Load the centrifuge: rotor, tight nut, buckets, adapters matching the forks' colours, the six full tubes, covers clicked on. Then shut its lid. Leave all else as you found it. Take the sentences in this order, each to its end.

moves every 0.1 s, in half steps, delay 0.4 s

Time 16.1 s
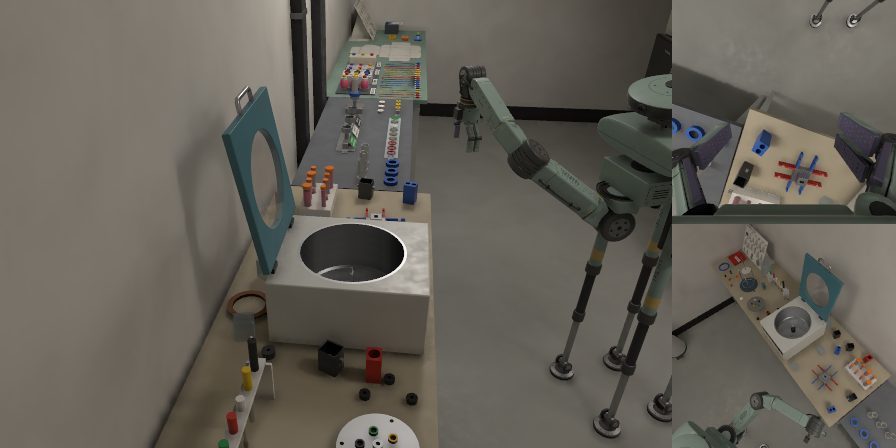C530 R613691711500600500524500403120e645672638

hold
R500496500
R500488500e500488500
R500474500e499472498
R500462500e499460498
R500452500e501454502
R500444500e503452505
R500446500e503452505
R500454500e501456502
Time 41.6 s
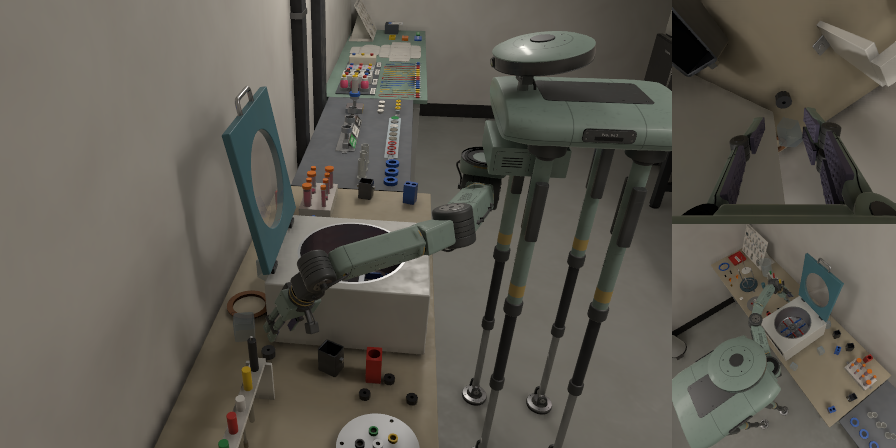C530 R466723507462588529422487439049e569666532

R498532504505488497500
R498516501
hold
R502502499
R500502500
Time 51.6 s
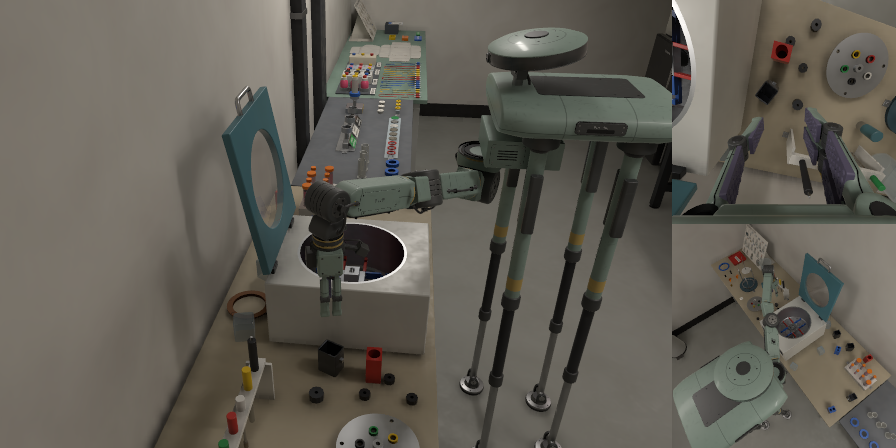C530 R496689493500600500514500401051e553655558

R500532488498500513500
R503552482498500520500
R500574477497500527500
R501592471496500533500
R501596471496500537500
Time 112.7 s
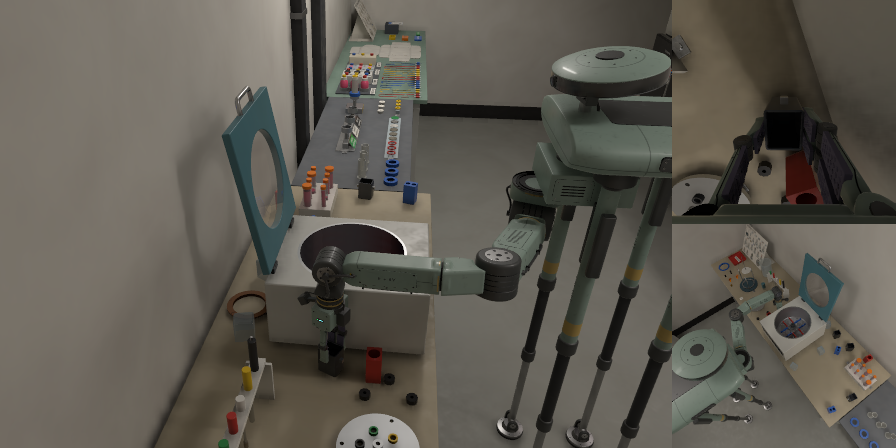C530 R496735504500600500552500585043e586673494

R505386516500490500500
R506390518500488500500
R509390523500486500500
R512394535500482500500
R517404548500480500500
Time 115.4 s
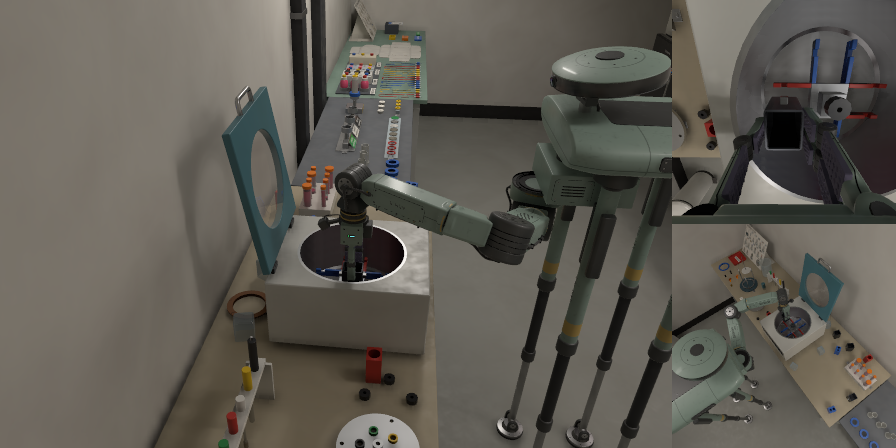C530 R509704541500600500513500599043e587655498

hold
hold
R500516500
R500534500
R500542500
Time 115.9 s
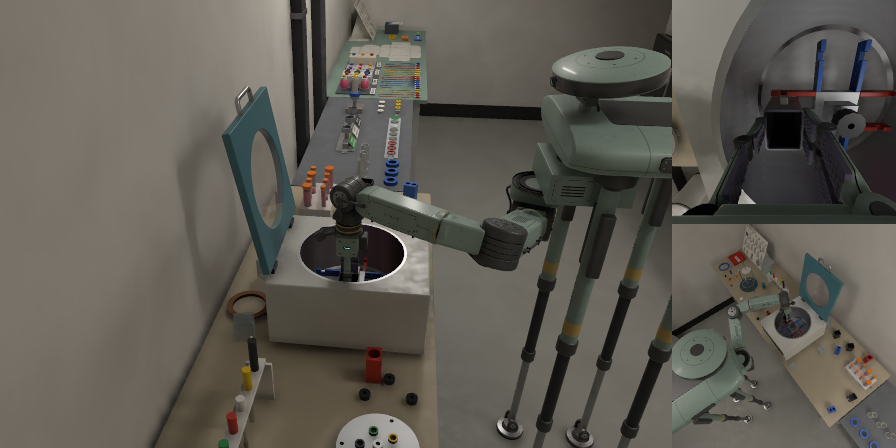C530 R508711541501600500512500599043e586657498

R500536500
R501530502
R501524502
R501514502
hold
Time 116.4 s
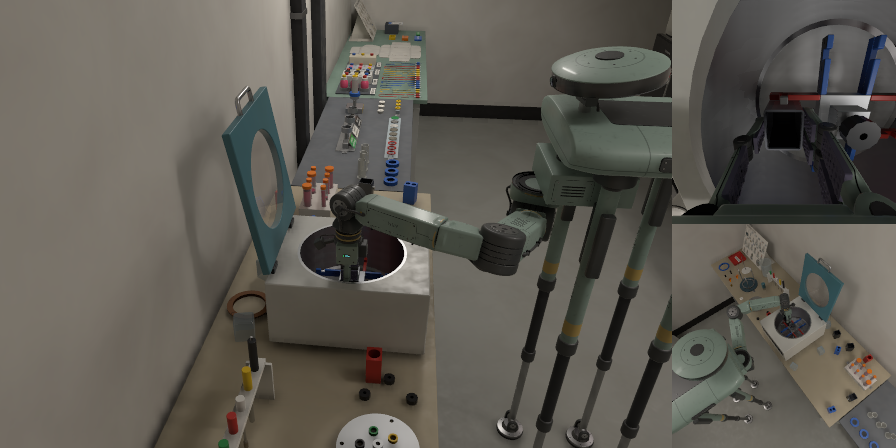C530 R507718541501600500512500599043e586660497

hold
R500502500500500500515
hold
hold
hold
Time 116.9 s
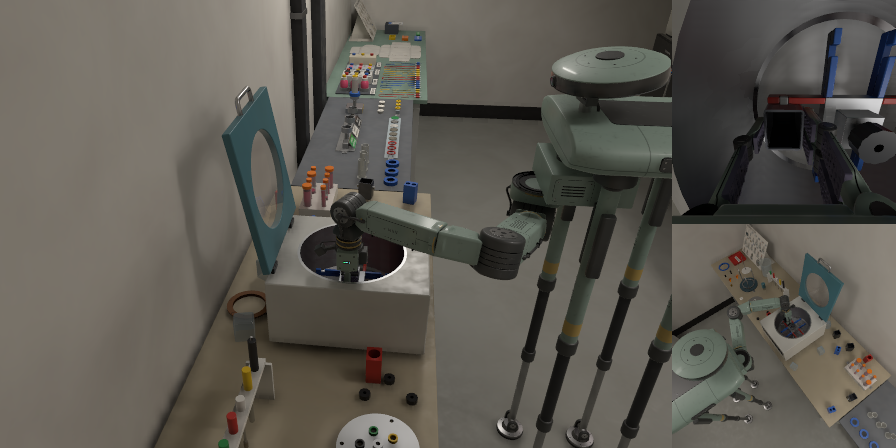C530 R508722541500600499512501599043e586662497

hold
hold
hold
hold
R500478500
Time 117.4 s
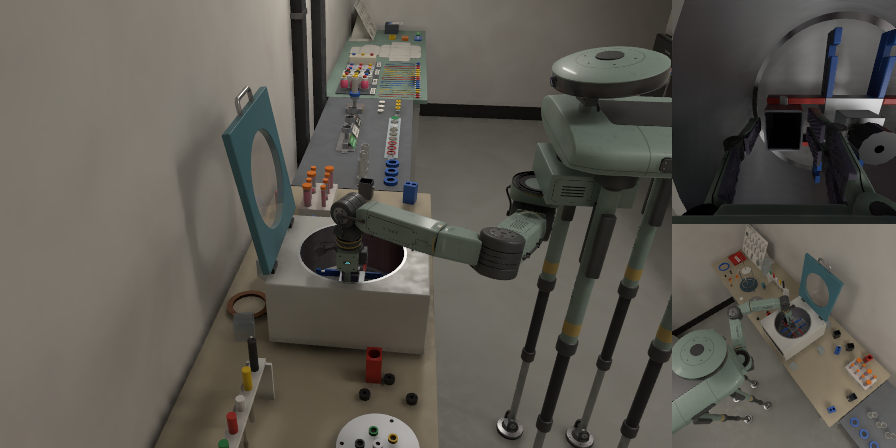C530 R508722541500600499512501599058e586662497

R500452500
R500424500
R500408500
R501400502
R501402502
R498416501
R500440500
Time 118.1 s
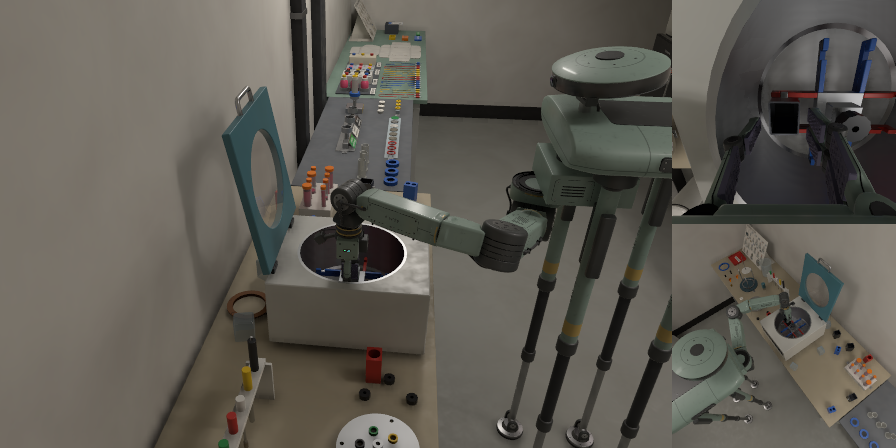C530 R508708541500600499512501599058e587655498

R500468500500500500500
R500488500
hold
hold
hold
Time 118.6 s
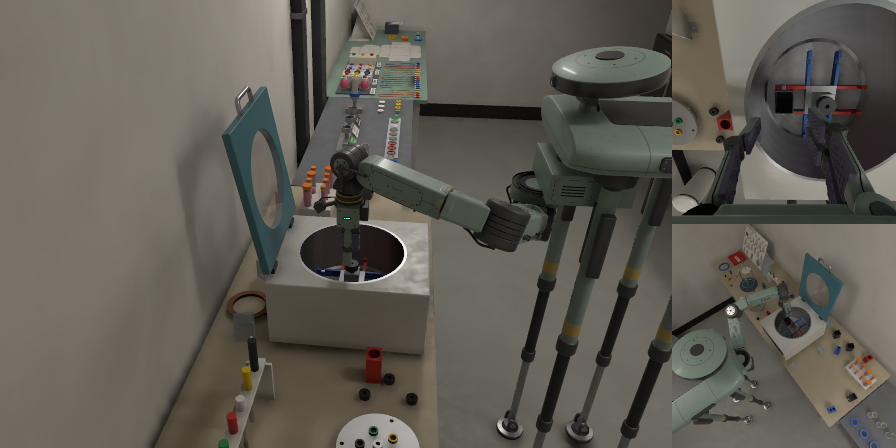C530 R508689541500600499513501599058e587647502

B500499500
B502496500
B504490500
B506483500
B509476500
B511471499
B513466499
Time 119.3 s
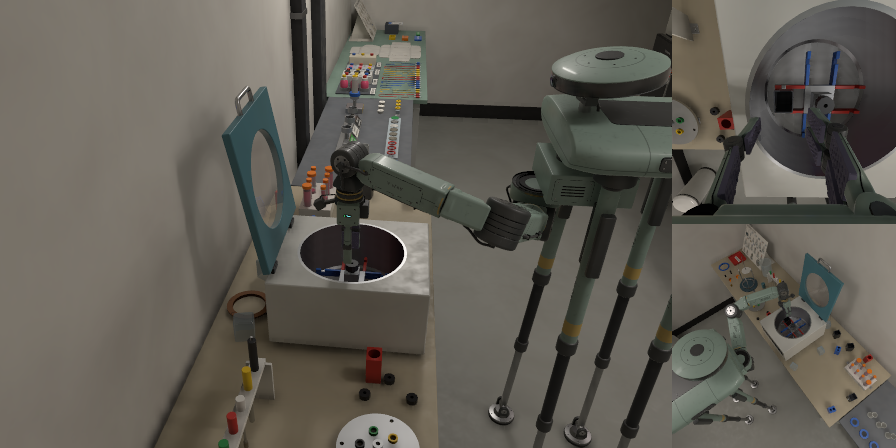C530 R507689542500600500513500599058e586647504

B514462499
B515460500
B515459500
B515460500
B515460500
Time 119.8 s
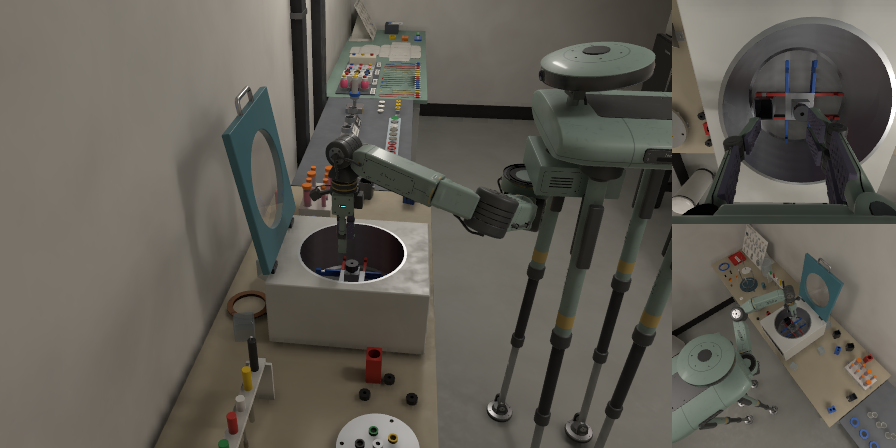C530 R504689557500600500513500599058e582647521

B514463499
B512467499
B510472500
B508478500
B506485500
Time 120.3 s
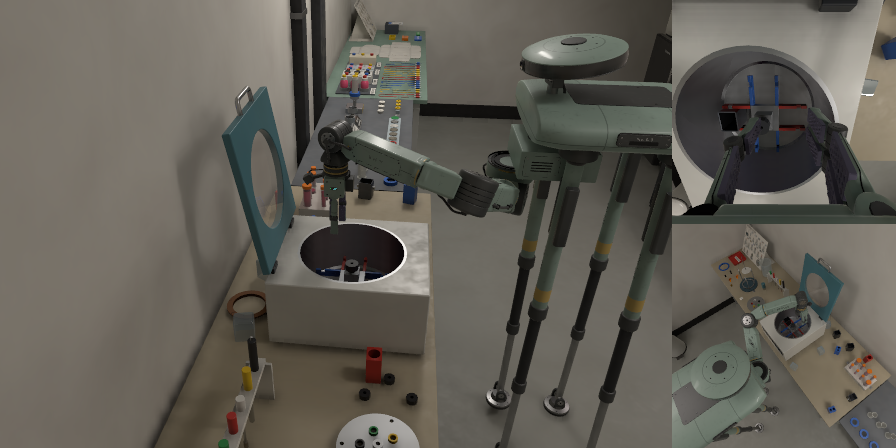C530 R499689580500600499513501599058e577647543

B503492500
hold
hold
hold
hold
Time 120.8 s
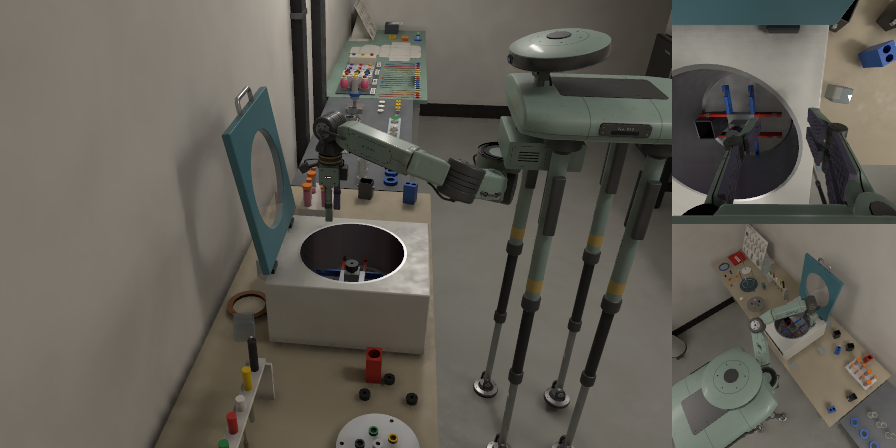C530 R496689593500600499513501599058e575647554

hold
R496502525500492500508
R491506552500484500500
R488508582500476500500
R487510599500470500500e451500536
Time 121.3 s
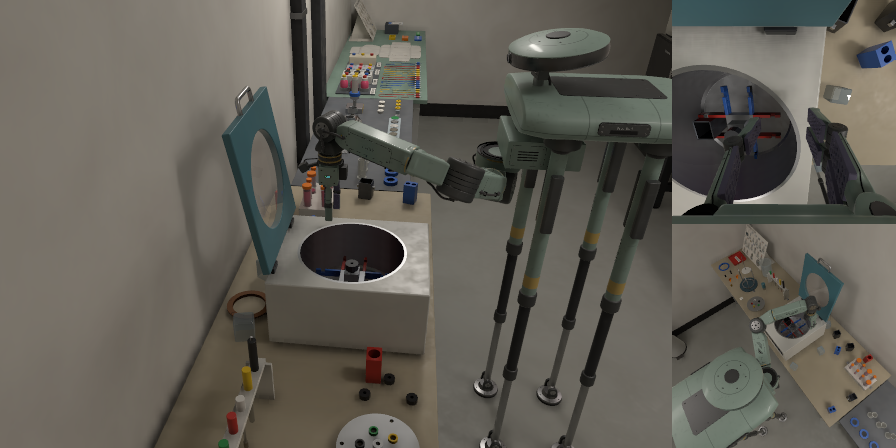C530 R496689593500600499513501599058e575647553

R485516609500468500500e439514539
R482522611500466500500e439512546
R476530608500464500500
R467538601501464502500
R452542591501466502500
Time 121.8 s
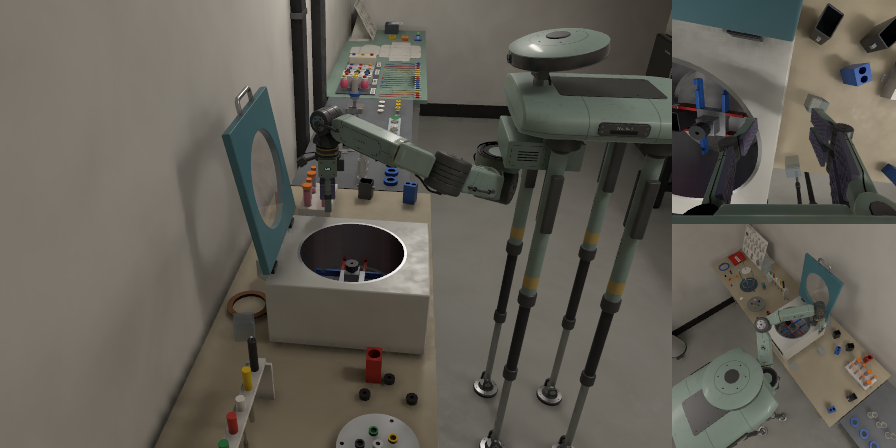C530 R493691613500600499491501600066e564647561

R438544583501466502500
R429544580501466502500
R426544574501466502500
R425544573501466502500
R425542573501466502500
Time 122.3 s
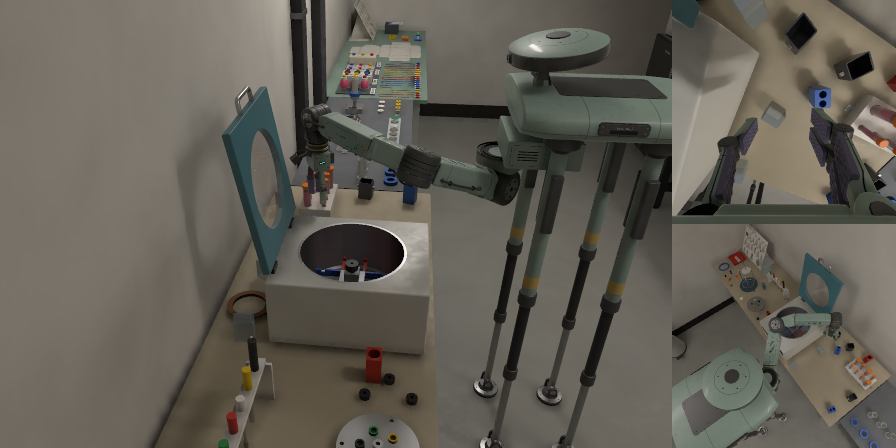C530 R483701639501600499460501592066e548649578

R425544570501468502500
R429548568501470502500
R441552554499476503500
R460550535500482504500
R479534515
